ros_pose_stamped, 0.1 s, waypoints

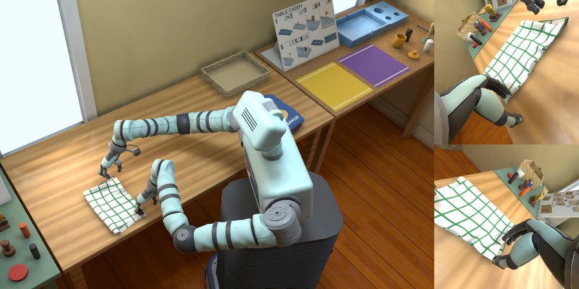R 594 -241 74, -12 -6 -99, 91 39 -14, 35, tips 12 16 105, 18 63 105, 3 63 105. L 478 -99 24, -16 -6 -98, -91 -37 17, 46, tips 13 -10 105, 18 -69 106, 4 -69 105. Base. Camera 500 943 1491, -17 -66 -73, -98 19 6
right_pose: {position: {x: 0.5942, y: -0.2407, z: 0.0740}, orientation: {x: -0.547, y: -0.834, z: 0.059, w: 0.036}}
right_gripper: {position: 0.0345}
right_thumb: {thumb_x: 0.0124, thumb_y: 0.0156, thumb_z: 0.1047}
right_index: {index_x: 0.0176, index_y: 0.0626, index_z: 0.1053}
right_middle: {middle_x: 0.0031, middle_y: 0.0629, middle_z: 0.1049}
left_pose: {position: {x: 0.4780, y: -0.0991, z: 0.0235}, orientation: {x: 0.826, y: -0.557, z: -0.049, w: 0.072}}
left_gripper: {position: 0.0460}
left_thumb: {thumb_x: 0.0130, thumb_y: -0.0101, thumb_z: 0.1048}
left_index: {index_x: 0.0179, index_y: -0.0685, index_z: 0.1056}
left_middle: {middle_x: 0.0037, middle_y: -0.0689, middle_z: 0.1053}
base: {forward: 0.0000, left: 0.0000, turn_left: 0.000}

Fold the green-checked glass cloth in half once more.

right_pose: {position: {x: 0.5942, y: -0.2407, z: 0.0741}, orientation: {x: -0.547, y: -0.834, z: 0.063, w: 0.039}}
right_gripper: {position: 0.0350}
right_thumb: {thumb_x: 0.0124, thumb_y: 0.0149, thumb_z: 0.1043}
right_index: {index_x: 0.0177, index_y: 0.0625, index_z: 0.1051}
left_pose: {position: {x: 0.4781, y: -0.0986, z: 0.0307}, orientation: {x: 0.826, y: -0.557, z: -0.049, w: 0.072}}
left_gripper: {position: 0.0448}
left_thumb: {thumb_x: 0.0131, thumb_y: -0.0095, thumb_z: 0.1048}
left_index: {index_x: 0.0171, index_y: -0.0684, index_z: 0.1056}
left_middle: {middle_x: 0.0036, middle_y: -0.0685, middle_z: 0.1052}
base: {forward: -0.0001, left: 0.0000, turn_left: 0.000}
